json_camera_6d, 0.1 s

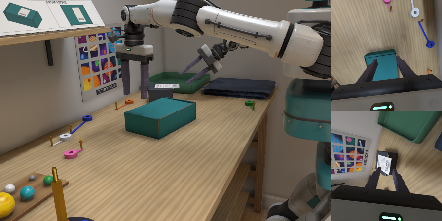R 92 -155 1457, -78 58 23, 62 76 21, 44. L -105 -61 1076, -1 94 34, -80 -21 56, 70. Base. Camera 1216, -4 -95 -31
{"right": {"position": [0.092, -0.155, 1.457], "rotation": [0.056, -0.308, 0.950, 0.621, 0.756, 0.208], "gripper": 0.044}, "left": {"position": [-0.105, -0.061, 1.076], "rotation": [-0.598, 0.266, -0.756, -0.802, -0.206, 0.561], "gripper": 0.070}, "base": [0.000, 0.000, 0.000]}

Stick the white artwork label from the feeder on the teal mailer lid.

{"right": {"position": [0.088, -0.152, 1.459], "rotation": [0.052, -0.308, 0.950, 0.621, 0.755, 0.210], "gripper": 0.044}, "left": {"position": [-0.105, -0.061, 1.076], "rotation": [-0.598, 0.266, -0.756, -0.801, -0.206, 0.561], "gripper": 0.070}, "base": [0.000, 0.000, 0.000]}
